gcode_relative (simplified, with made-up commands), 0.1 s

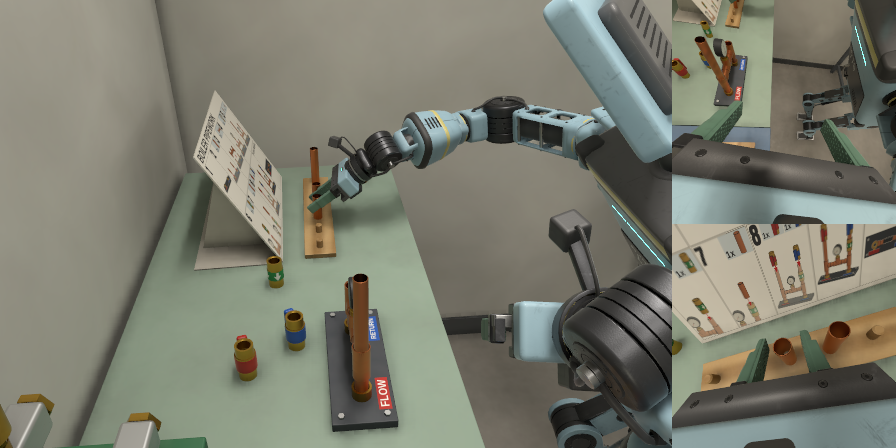R 694 -457 56, 79 -1 -62, -3 -100 -2, 44. L 417 288 309, -8 -74 -66, -99 10 0, 110. Base. Camera 620 707 698, 2 -86 -52, -100 0 -3

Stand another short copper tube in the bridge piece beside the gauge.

T1 G91 G1 X0.0 Y0.0 Z0.0 A0.0 B0.0 C0.0 S4.4
